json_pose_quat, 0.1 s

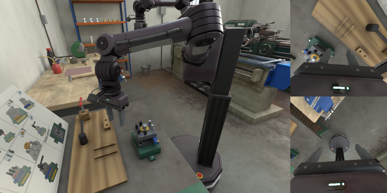R 445 -19 357, 0 0 -100, 0 -100 0, 110. L 333 575 135, -1 -1 -100, 97 -23 0, 52. Base. Camera 60 961 481, 31 -83 -47, -94 -34 -3
{"right": {"position": [0.445, -0.019, 0.357], "rotation": [0.002, 1.000, 0.000, -0.001], "gripper": 0.110}, "left": {"position": [0.333, 0.575, 0.135], "rotation": [0.001, 0.785, 0.620, -0.005], "gripper": 0.052}, "base": [0.000, 0.000, 0.000]}

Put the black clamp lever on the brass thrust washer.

{"right": {"position": [0.443, -0.020, 0.358]}, "left": {"position": [0.371, 0.587, 0.136], "rotation": [-0.003, 0.706, 0.708, -0.001]}}
